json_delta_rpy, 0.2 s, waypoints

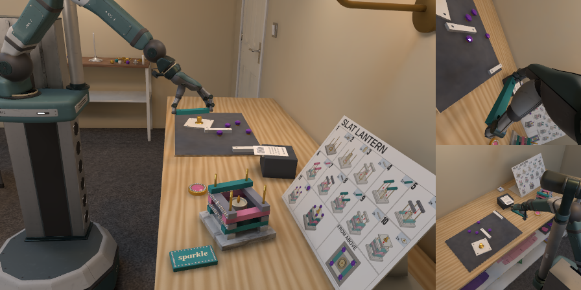R 196 625 182, 35 11 -93, -24 97 2, 96, tips 16 -20 119, 21 113 121, 4 111 123. Base. Camera 1354 567 545, -91 12 -39, 11 99 5

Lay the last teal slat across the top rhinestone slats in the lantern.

{"arm": {"position": {"x": 0.5, "y": 0.4, "z": 0.0}, "rotation": {"roll": 0.1, "pitch": -0.1, "yaw": -0.2}, "thumb": {"thumb_x": -2.0, "thumb_y": 6.0, "thumb_z": 2.0}, "index": {"index_x": -0.4, "index_y": -8.4, "index_z": 2.4}, "middle": {"middle_x": -0.4, "middle_y": -4.0, "middle_z": 0.7}}, "base": {"forward": 61.6, "left": 0.0, "turn_left": 0.0}}
